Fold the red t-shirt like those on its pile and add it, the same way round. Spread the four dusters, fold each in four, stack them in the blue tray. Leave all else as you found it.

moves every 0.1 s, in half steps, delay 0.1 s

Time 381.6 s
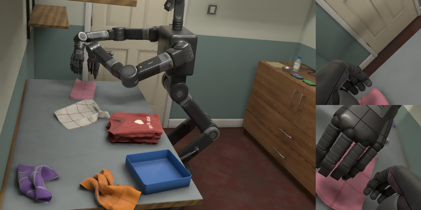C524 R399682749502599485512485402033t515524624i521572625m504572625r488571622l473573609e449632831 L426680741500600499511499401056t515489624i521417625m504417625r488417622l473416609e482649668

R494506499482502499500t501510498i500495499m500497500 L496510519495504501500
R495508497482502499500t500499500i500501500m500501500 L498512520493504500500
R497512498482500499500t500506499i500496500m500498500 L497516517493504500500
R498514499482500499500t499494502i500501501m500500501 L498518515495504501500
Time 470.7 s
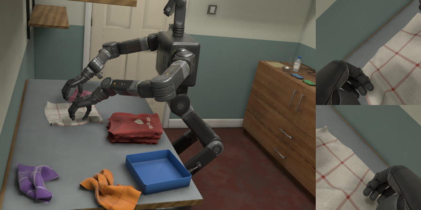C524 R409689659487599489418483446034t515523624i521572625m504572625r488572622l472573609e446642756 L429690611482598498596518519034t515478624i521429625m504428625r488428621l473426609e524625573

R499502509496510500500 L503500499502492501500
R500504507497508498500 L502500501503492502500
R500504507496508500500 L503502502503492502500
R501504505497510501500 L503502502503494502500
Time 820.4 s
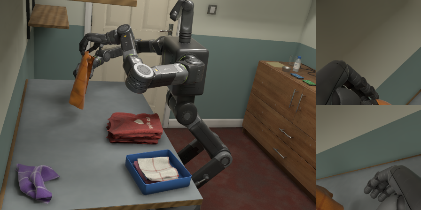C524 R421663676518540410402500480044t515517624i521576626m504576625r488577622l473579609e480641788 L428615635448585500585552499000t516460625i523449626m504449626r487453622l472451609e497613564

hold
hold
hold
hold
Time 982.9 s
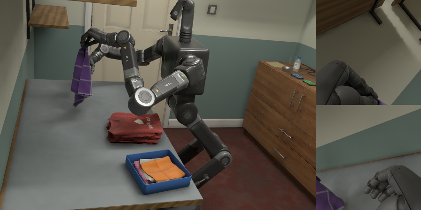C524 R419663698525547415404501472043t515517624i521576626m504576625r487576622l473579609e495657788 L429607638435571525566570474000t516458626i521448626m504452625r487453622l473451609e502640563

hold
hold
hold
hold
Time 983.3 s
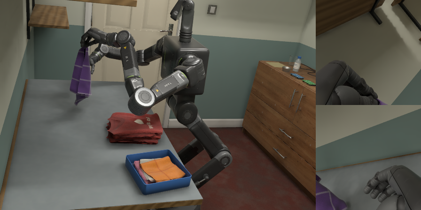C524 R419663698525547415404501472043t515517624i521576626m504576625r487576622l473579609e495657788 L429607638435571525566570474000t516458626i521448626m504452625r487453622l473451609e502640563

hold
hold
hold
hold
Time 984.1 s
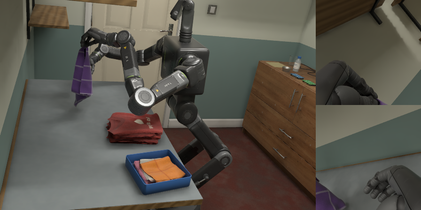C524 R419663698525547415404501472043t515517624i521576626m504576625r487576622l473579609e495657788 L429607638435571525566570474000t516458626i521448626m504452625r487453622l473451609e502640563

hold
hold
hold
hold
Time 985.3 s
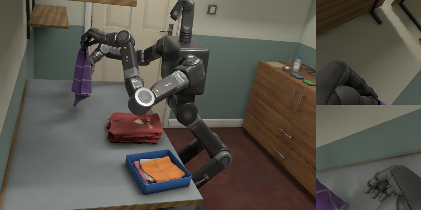C524 R419663698525547415404501472043t515517624i521576626m504576625r487576622l473579609e495657788 L429607638435571525566570474000t516458626i521448626m504452625r487453622l473451609e502640563

hold
hold
hold
hold
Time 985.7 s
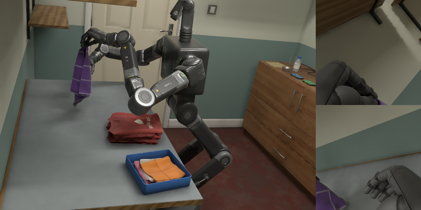C524 R419663698525547415404501472043t515517624i521576626m504576625r487576622l473579609e495657788 L429607638435571525566570474000t516458626i521448626m504452625r487453622l473451609e502640563

hold
hold
hold
hold
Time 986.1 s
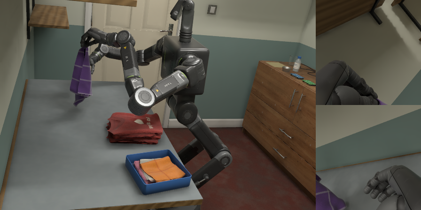C524 R419663698525547415404501472043t515517624i521576626m504576625r487576622l473579609e495657788 L429607638435571525566570474000t516458626i521448626m504452625r487453622l473451609e502640563

hold
hold
hold
hold
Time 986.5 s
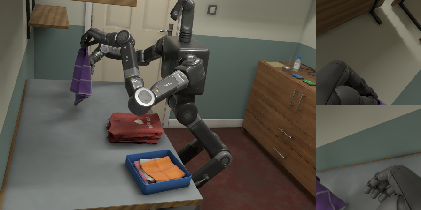C524 R419663698525547415404501472043t515517624i521576626m504576625r487576622l473579609e495657788 L429607638435571525566570474000t516458626i521448626m504452625r487453622l473451609e502640563

hold
hold
hold
hold
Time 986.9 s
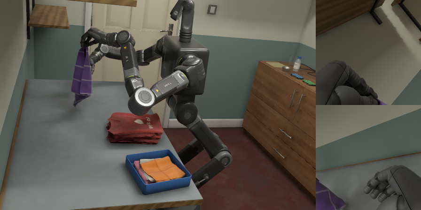C524 R419663698525547415404501472043t515517624i521576626m504576625r487576622l473579609e495657788 L429607638435571525566570474000t516458626i521448626m504452625r487453622l473451609e502640563

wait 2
R500498496 L506498501500504500500
R501498491499496502500 L508498502500510500500
R498498487499494502500 L510496503498514499500
R499496486500492500500 L510496503498516499500
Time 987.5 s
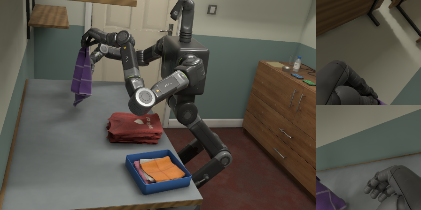C524 R419663697526547416405500470043t515517624i521576626m504576625r487576622l473579609e494658787 L429607639436572528565570470000t516458626i521448626m504452625r487453622l473451609e503639563

R498496485500492500500 L511496504498516499500
R498496485502492501500 L511496504498518499500
R498496485502492501500 L512494507498520499500
R499496483500492500500 L512494507498520499500
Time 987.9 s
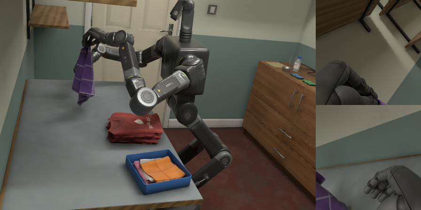C524 R418663694531547418406500465043t515517624i521576626m504576625r487576622l473579609e490659784 L431606640441573535562569461000t516458626i521448626m504452625r487453622l473451609e505638561

R497498482500492500500 L514496508498520499500
R497496482500492500500 L514496508498522499500
R497496482500490500500 L514496508499522497500
R498496480499490502500 L514494508499524497500
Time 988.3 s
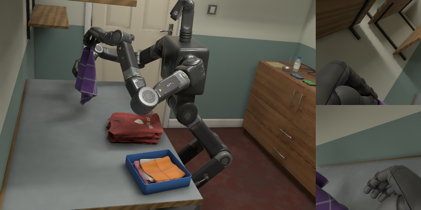C524 R417663691537547420409500459043t515517624i521576626m504576625r487576622l473579609e486660780 L434606643448574542556567452000t516458626i521448626m504452625r487453622l473451609e506637560

R496498479500490500500 L514494508498524499500
R497498482500490500500 L514496508498524499500
R497498482500490500500 L514496511498524499500
R497498482501490503500 L514496511497524498500
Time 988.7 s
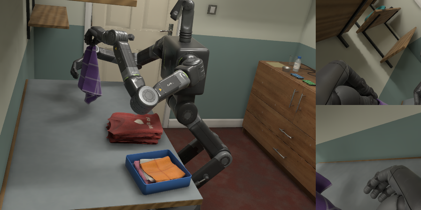C524 R416663687542547422412500452043t515517624i521576626m504576625r487576622l473579609e482661775 L436606645456575550548566442000t516458626i521448626m504452625r487453622l473451609e505636560

R496496479501490503500 L514496511497524498500
R496496479500490500500 L514496508498524499500
R496496479500490500500 L513496510499524497500
R497496482500490500500 L513496510498524496500
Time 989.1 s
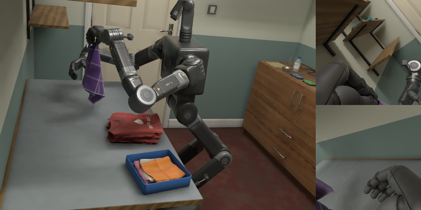C524 R415663684547547425415500447043t515517624i521576626m504576625r487576622l473579609e479662771 L439605647465576554539565434000t516458626i521448626m504452625r487453622l473451609e503636561

R497496482500490500500 L513494510497522498500
R497498482500492500500 L513494510498522499500
R497496482500492500500 L513496510498522499500
R499498483500492500500 L513496510498520499500
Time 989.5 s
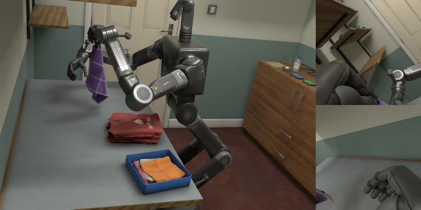C524 R414662680552547429419500441043t515517624i521576626m504576625r487576622l473579609e474661765 L442605649476578558528563427000t516458626i521448626m504452625r487453622l473451609e499636566

R498496485499492502500 L511496509497518498500
R498498485501492503500 L512496507497518498500
R499496486502492501500 L512496507498518499500
R499496486500492500500 L510496506500516500500
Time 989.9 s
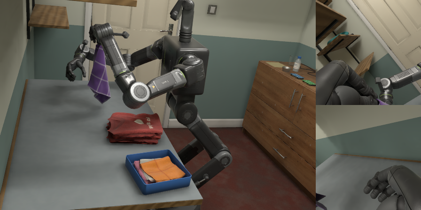C524 R413662677556547432423499436043t515517624i521576626m504576625r487576622l473579609e471660761 L444605651485579559519561423000t516458626i521448626m504452625r487453622l473451609e496635569

R498498487500494500500 L509496508498516499500
R499498490500496500500 L509496505498512499500
R500498496 L507498504500508500500
hold
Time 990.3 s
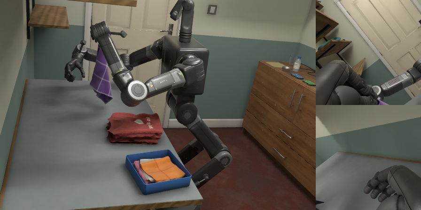C524 R413662675559547434425500434043t515517624i521576626m504576625r487576622l473579609e469660759 L445604653490580560513560421000t516458626i521448626m504452625r487453622l473451609e494635571

L503498499
hold
hold
hold
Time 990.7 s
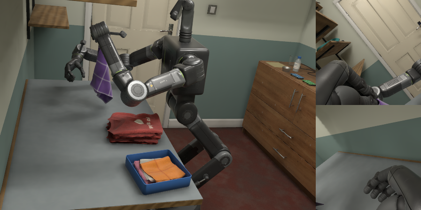C524 R413662675559547434425500434043t515517624i521576626m504576625r487576622l473579609e469660759 L445604653490580560512561421000t516458626i521448626m504452625r487453622l473451609e494635571

hold
hold
hold
hold
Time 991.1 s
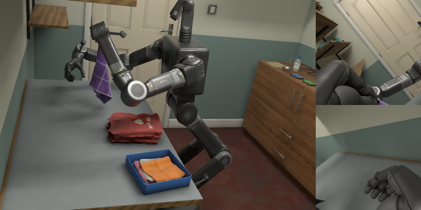C524 R413662676559547434425500434043t515517624i521576626m504576625r487576622l473579609e469660759 L445604653490580560512561421000t516458626i521448626m504452625r487453622l473451609e494635571

hold
hold
hold
hold
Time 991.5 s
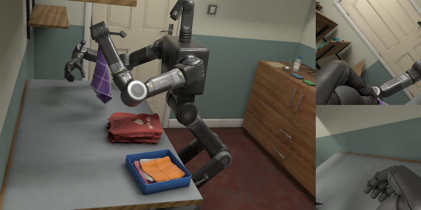C524 R413662676559547434425500434043t515517624i521576626m504576625r487576622l473579609e469660759 L445604653490580560512561421000t516458626i521448626m504452625r487453622l473451609e494635571

hold
hold
hold
hold
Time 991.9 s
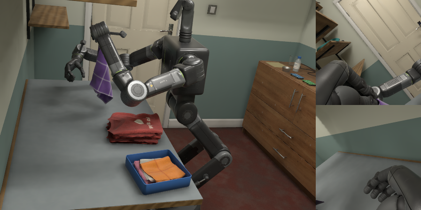C524 R413662676559547434425500434043t515517624i521576626m504576625r487576622l473579609e469660759 L445604653490580560512561421000t516458626i521448626m504452625r487453622l473451609e494635571

hold
hold
hold
hold
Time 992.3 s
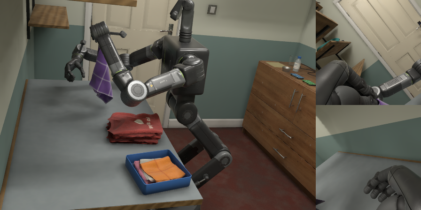C524 R413662676559547434425500434043t515517624i521576626m504576625r487576622l473579609e469660759 L445604653490580560512561421000t516458626i521448626m504452625r487453622l473451609e494635571

hold
hold
hold
hold
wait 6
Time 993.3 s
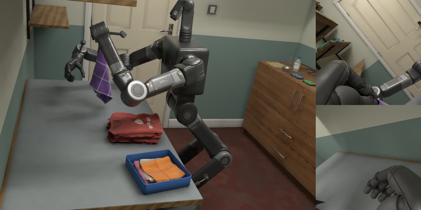C524 R413662676559547434425500434043t515517624i521576626m504576625r487576622l473579609e469660759 L445604653490580560512561421000t516458626i521448626m504452625r487453622l473451609e494635571

hold
hold
hold
hold
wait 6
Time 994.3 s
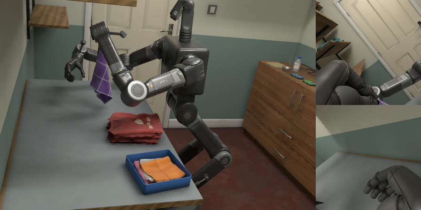C524 R413662676559547434425500434043t515517624i521576626m504576625r487576622l473579609e469660759 L445604653490580560512561421000t516458626i521448626m504452625r487453622l473451609e494635571

hold
hold
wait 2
R508496486498496499500t500504500i500496500m500496500r500496500l500497500
R514496473497494498500t500505500i500494500m500495500r500495500l500495500
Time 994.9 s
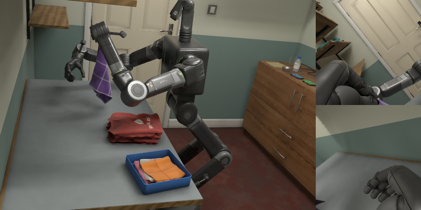C524 R413662675559547434425500434043t515517624i521576626m504576625r487576622l473579609e469660759 L445604653490580560512561421000t516458626i521448626m504452625r487453622l473451609e494635571

R519494465494492494500t500505500i500494500m500495500r500495500
R519492460492490493500t500501500i500499500m500499500r500497500l500496500
R521492457492488493500t500506499i500497499m500498499
R523492453492488493500t500501500i500499500m500499500
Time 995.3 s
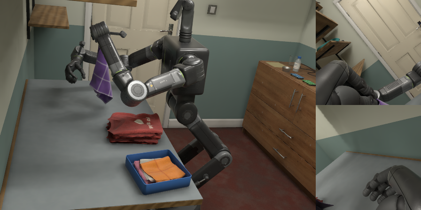C524 R416661668565541436430499429034t515522624i521571626m504571625r487571622l473573609e468661754 L445604653490580560512561421000t516458626i521448626m504452625r487453622l473451609e494635571

R525494454495490492500t500503500i500497500
R525494457495492492500t501508498i500494499m501497499
R531494463496492495500t500500501i500501500m500499500
R533494471495494497500t500498500i500502500e502506492
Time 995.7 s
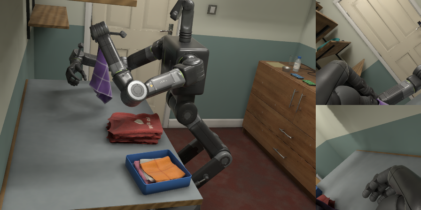C524 R422660658572535440435500424023t516529623i521566625m504568625r487570622l473572609e467663746 L445604652490580560512561421000t516458626i521448626m504452625r487453622l473451609e494635571

R534494478497496498500
R529496482498498496500t500498500
R519496488
hold
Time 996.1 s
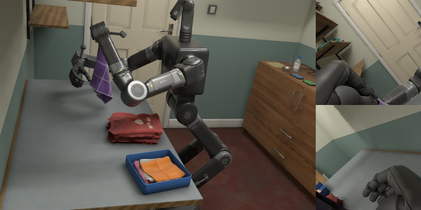C524 R427659655573533440437500422030t515524624i521569625m504569625r487570622l473572609e468664747 L445604652490580560512561421000t516458626i521448626m504452625r487453622l473451609e494635571

R502498501
hold
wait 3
R503498502
hold
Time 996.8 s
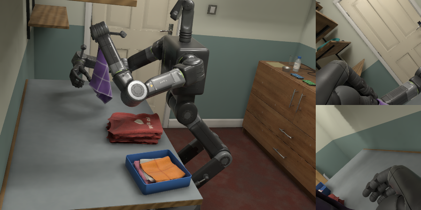C524 R427659655573532440437500422030t515524624i521569625m504569625r487570622l473572609e468665747 L445604652490580560512561421000t516458626i521448626m504452625r487453622l473451609e494635571

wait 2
R505498496
R510498492
R513498489
R514498488
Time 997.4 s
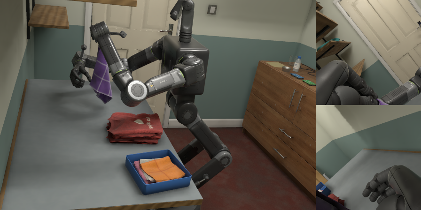C524 R428659654573532440437500422030t515524624i521569625m504569625r487570622l473572609e468665747 L445604652490580560512561421000t516458626i521448626m504452625r487453622l473451609e494635571

R515498486
R516498484
R516496484
R515498486
